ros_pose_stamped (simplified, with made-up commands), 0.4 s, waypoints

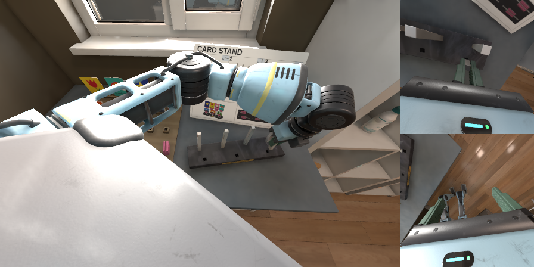R 375 -270 287, 1 1 -100, -1 -100 -1, 110. L 550 -8 84, 14 16 -98, 72 -69 0, 11. Base. Head 38 54. Camera 191 45 481, 46 36 -81, 61 -79 0
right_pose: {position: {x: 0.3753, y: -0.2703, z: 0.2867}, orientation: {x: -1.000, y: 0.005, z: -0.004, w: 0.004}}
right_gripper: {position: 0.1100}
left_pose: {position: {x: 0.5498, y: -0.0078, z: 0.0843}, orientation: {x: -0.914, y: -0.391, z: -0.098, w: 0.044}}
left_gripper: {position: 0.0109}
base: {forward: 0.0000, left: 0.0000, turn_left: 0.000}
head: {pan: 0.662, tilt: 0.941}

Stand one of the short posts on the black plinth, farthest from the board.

right_pose: {position: {x: 0.3750, y: -0.2704, z: 0.2868}, orientation: {x: -1.000, y: 0.005, z: -0.004, w: 0.004}}
left_pose: {position: {x: 0.5479, y: -0.0074, z: 0.0703}, orientation: {x: -0.916, y: -0.387, z: -0.095, w: 0.039}}
left_gripper: {position: 0.0001}
base: {forward: -0.0001, left: -0.0001, turn_left: 0.000}
